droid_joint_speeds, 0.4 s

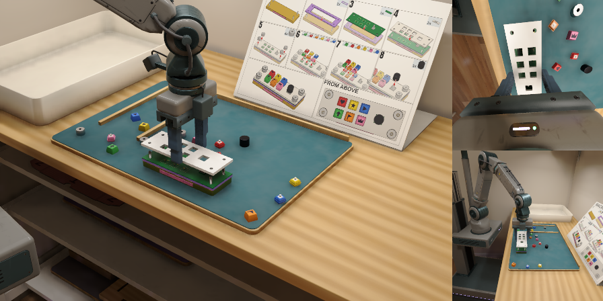R joints 18 17 -16 110 6 55 43, 441 -234 850, -1 1 -100, 98 18 0, 58. Torso joints 344. Camera -167 -991 1428, 58 63 -52, 73 -68 0

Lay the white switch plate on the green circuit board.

[0.00, 0.00, 0.00, 0.03, -0.01, -0.04, 0.00, 0.52, 0.000]
